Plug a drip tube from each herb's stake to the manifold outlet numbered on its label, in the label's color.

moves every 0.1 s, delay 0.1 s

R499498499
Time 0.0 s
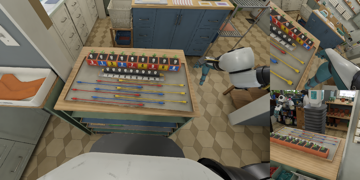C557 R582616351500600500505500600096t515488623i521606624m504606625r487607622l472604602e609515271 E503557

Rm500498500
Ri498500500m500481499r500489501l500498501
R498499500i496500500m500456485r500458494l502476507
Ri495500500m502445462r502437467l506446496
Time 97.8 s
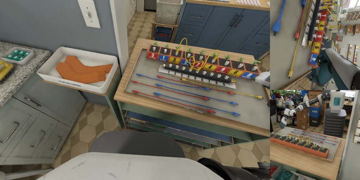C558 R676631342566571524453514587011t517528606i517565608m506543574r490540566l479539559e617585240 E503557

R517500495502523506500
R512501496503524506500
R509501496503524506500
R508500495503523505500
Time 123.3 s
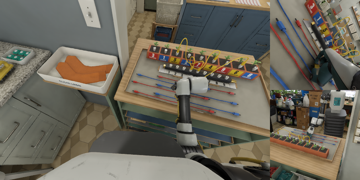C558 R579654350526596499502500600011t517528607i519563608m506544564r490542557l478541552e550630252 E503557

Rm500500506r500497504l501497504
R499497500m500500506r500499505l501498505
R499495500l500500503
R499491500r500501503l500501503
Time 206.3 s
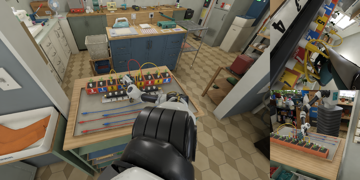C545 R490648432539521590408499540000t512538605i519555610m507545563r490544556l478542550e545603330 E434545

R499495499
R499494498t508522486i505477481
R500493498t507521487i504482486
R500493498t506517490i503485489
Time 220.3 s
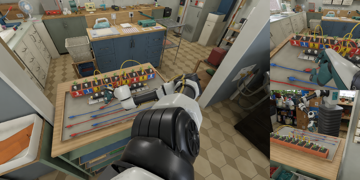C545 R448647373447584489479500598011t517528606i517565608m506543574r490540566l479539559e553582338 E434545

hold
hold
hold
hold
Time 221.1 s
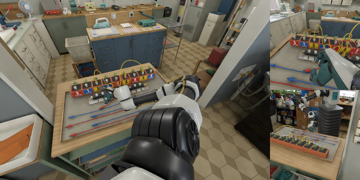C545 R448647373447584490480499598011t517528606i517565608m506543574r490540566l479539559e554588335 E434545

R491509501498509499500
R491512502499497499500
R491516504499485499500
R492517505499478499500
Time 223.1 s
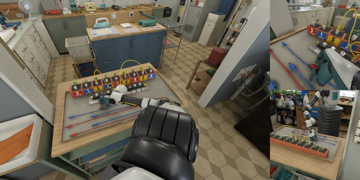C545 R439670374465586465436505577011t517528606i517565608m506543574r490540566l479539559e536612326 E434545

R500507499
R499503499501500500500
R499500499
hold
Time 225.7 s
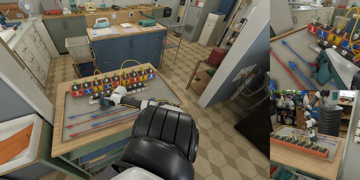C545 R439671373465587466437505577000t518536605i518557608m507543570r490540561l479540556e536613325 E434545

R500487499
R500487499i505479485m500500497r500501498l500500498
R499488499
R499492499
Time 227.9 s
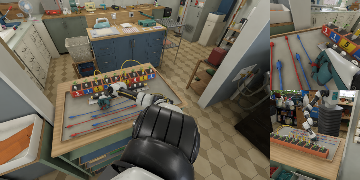C545 R440672372481587455412505548000t518536605i518558608m507545562r490542556l478542551e529609331 E434545

Rt501513493i503486492
R500499499t500502499i500497499
Rt500498500i500501500
Rt500496501i499503499
Ri500503499
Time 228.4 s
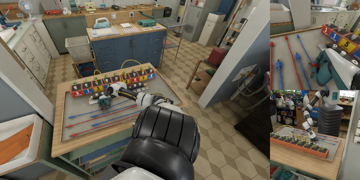C545 R440672372481587455412505548003t517534606i518559609m507545562r490542556l478542551e529609331 E434545

Rt500499500
R500499498t500501499i500502500m500499503r500499502l500499501
R500501498i500501500m500498507r500499504l501497503
R500502499t501500500m500499508l500498505
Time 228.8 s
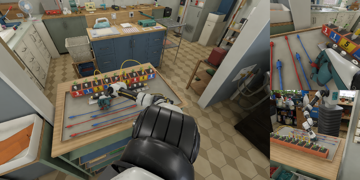C545 R440672372481587455412506548006t517532606i518562608m507544564r490541557l478541552e529609331 E434545

Rt500500501m500500506r500498503
R499499499m500500504r500498503l500500503
Rm500500503r500499503l501501503
Rm500500503l501500502
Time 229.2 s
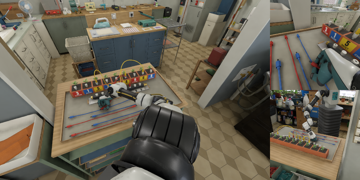C545 R440673372481587455412506548005t518532607i518562608m507544571r490539561l478539556e528610330 E434545

Rr500500502l500500502
Rt500505500i500495500r500501503
Rl500500501
Ri501495500
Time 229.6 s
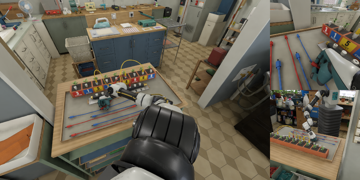C545 R440673372481587455412506548004t518533607i518561608m507544574r490539565l478539559e528610330 E434545

Rt501505496i501494496m500500499r500500499l501500500
Rt502513491i503486491m500500497r500500497l501500497
Rt503520485i504480485
R500497499t503519488m500500497r500500497
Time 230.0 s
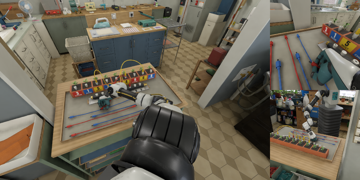C545 R440673372481587455412506548000t518536605i518559607m507544572r490540564l479539558e528610330 E434545

R500494499t503519489i504480487m500500497r500500497l501500498
R500491499m500500497l501500498
R500489498m500500497r500500497l500500498
R500488498m500500497r500500497l500500498
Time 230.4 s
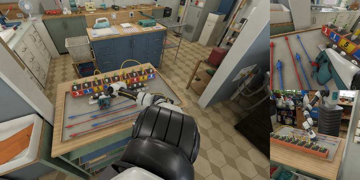C545 R440671372481587455412506548000t518537605i519558607m507544568r490540561l479539555e529609331 E434545

R500486499
R499486499i504480486m500500497r500501498l500501498
R500487499
R500490499
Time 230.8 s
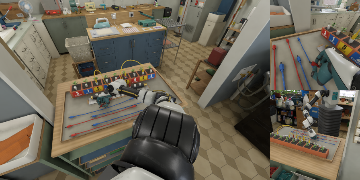C545 R440666372481587455412505548000t518537605i519558607m507544565r490540558l479540553e532606333 E434545

Rm500501498r499501499l500501499
R499497499
hold
Rr500501499l500501499
R502493501502500499500
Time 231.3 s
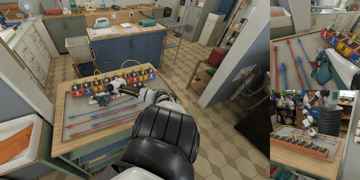C545 R440664372481587455412506548000t518537605i519558607m507545563r490541557l478541552e533605334 E434545

R506482506508500496500
R511474512514499493500
R516475517519499490500
R518479520522499488500
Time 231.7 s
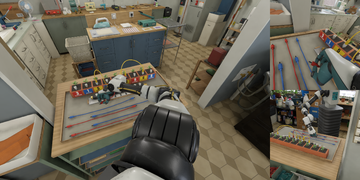C545 R443658375486593465412505548000t518537605i519558607m507545563r490542556l478542551e537599337 E434545

R517483519524499487500
R517485519525499487500
R516486518525499487500
R515486517524499487500
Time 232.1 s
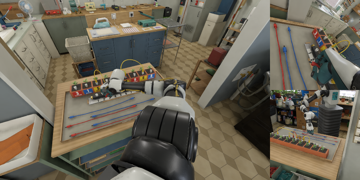C545 R451651386505600499413504548000t518537605i519558607m507545563r490542556l478542551e542591340 E434545

R516487517525499487500
R516487517525499487500
R515487517525499487500
R515487518525499487500
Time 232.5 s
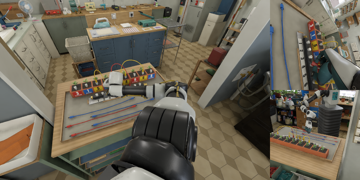C545 R458646394521593531413503548000t518538605i519558607m507545563r490542556l478542551e544594337 E434545

R515487519525500487500
R514488522525500487500
R511490526525499487500
R506493531524499487500t503518490i504480485r500501499
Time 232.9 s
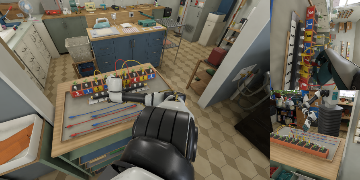C545 R466639405538566565413502549000t517538605i519558607m507545563r490542556l478542551e542604331 E434545

R499497536522499488500
R493501540518499490500
R488504538510499495500
R487505534
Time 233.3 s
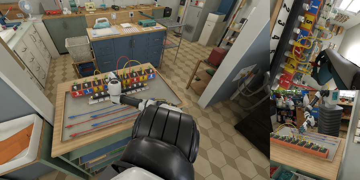C545 R467637422546535582413502548000t517537605i519558607m507545563r490543556l478542551e530614326 E434545

R489504528
R492503521
R494502515
R496501509
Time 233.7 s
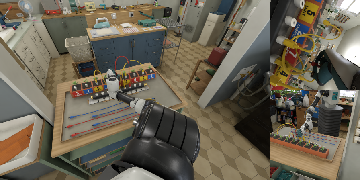C545 R462640434546532583412501548000t517537605i519558607m507545563r490543556l478542551e517615327 E434545

R499499504
R500498500
hold
hold
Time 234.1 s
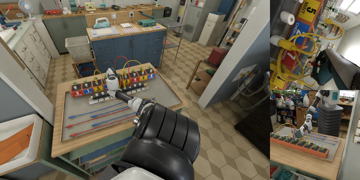C545 R461641437546532583412501548000t517537605i519558607m507545563r490543556l478542551e514614328 E434545

hold
hold
R501497499
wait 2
R500498498t504518491
hold
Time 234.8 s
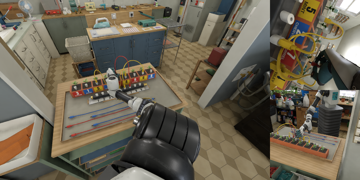C545 R461641437545532583412501548000t517537605i519558607m507545563r490543556l478542551e514614328 E434545

hold
R500500498
R499503498501500502500
R499503498
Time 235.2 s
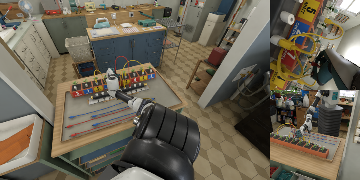C545 R461641437545532583412501548000t518537605i519558607m507545563r490543556l478542551e514615328 E434545

R500502499
R500501499
R500501499
R500502498t503520487i504480486
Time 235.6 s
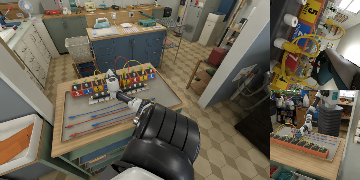C545 R461643437545533583412499548000t518537605i519558607m507545563r490543556l478542551e513615328 E434545

R500503497
hold
R500502498
hold
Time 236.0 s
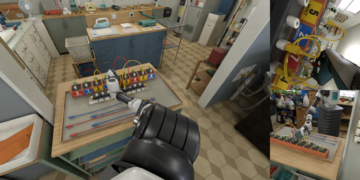C545 R461644437545532583412499548000t517538605i518558607m507545563r490543556l478542551e513615328 E434545

hold
R500504498
R500506498
R501508498
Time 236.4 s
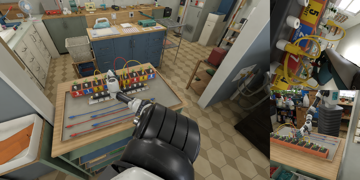C545 R461644437545532583412499548000t516538605i518559607m507545563r490543556l478542551e513615328 E434545

R501509498
hold
hold
hold
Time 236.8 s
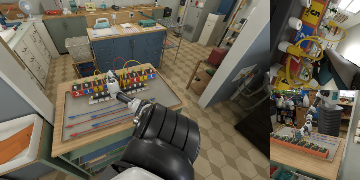C545 R460645438545532584412498548000t515538604i518559607m507545563r490543556l478542551e512615328 E434545

R502503497t505517490i504481488m500500501r500500501l500499501
R502500497t504508496i502490494m500499505r500498503l501498502
R501499498t503497501i500500499m500498508r500498506l501499505
R501498498t502494502i499504500m500500506r500498509l501498505
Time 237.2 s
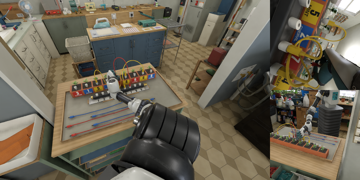C545 R461645437545533583412499548000t516537605i518559608m507544566r490541558l478541552e513615328 E434545

R500495498t502494502m499500506
R499491498t501495501i499503500m500500502l500500502
R498488498t500498500i500501500m500500502l500500502
R498489499m500500502
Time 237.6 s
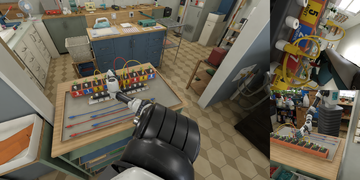C545 R460643437545533583412499548008t518531607i518563608m506543572r490540565l479540557e513615327 E434545

R499492499t500501500i500499500l500500502
hold
Rl500500501
hold
Rt500504500i501495500
hold
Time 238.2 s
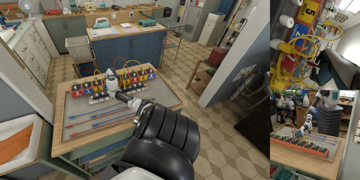C545 R460641437545533583412499548007t518531606i518563608m506543574r490540566l478539559e513615328 E434545

Rt500504500i501495500
Ri500495500
Rt500502500i500495500
Rt500497500i500499500
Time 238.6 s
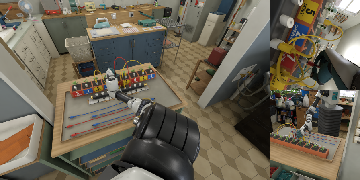C545 R460641437545533583412499548000t518535607i519557608m506543574r490540566l478539559e513615328 E434545

Rt500504497i501495497m500500499r500500499l501500499
Rt501512493i502488493m500500497r500500497l501500497
R500499499t502516491i503485491
R501504499m500500497r500500497
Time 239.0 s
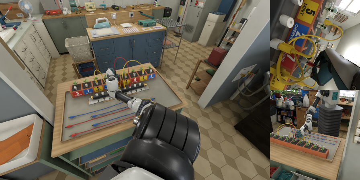C545 R460641437545532583412499548000t518536606i520554607m506543573r490540565l479539558e513615328 E434545

R502509498t501514492m500500497r500500497l500500498
R503512497i502486491m500500497l501500498
R503516497m500500497r500500497l501501498
R503519497t503514492m500500497r500500497l500501498
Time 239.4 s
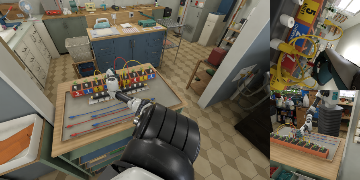C545 R460641438545532584412498548000t517538605i519554607m506543569r490540561l479540556e513615329 E434545

R503522497
R502519498m500500497r500501498l500500498
hold
R502515498
